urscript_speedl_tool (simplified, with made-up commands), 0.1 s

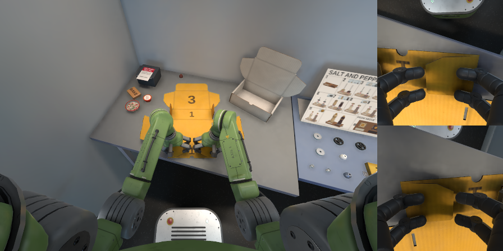R 80 719 326, -21 98 0, -98 -21 1, 42, tips 18 -29 130, 18 29 131, -18 29 131, -18 -29 130. L -49 720 329, 20 98 0, -98 20 1, 42, tips 19 29 130, 18 -29 130, -18 -29 130, -18 29 130. Base. Head 0 57. Camera 729, 0 84 54, 100 0 0

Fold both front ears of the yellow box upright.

right: speedl(in_tool([-0.007, 0.003, -0.007, 0.00, 0.00, 0.00]), a=5)
right: rq_move(169)
right: set_thumb([0.000, 0.000, 0.000])
right: set_index([0.000, 0.000, 0.000])
right: set_middle([0.000, 0.000, 0.000])
right: set_ring([0.000, 0.000, 0.000])
left: speedl(in_tool([-0.001, -0.006, -0.020, 0.00, 0.00, 0.00]), a=5)
left: rq_move(172)
left: set_thumb([0.000, 0.000, 0.000])
left: set_index([0.000, 0.000, 0.000])
left: set_middle([0.000, 0.000, 0.000])
left: set_ring([0.000, 0.000, 0.000])
set_base([0.000, 0.000, 0.00])
set_head([0.00, 0.00])
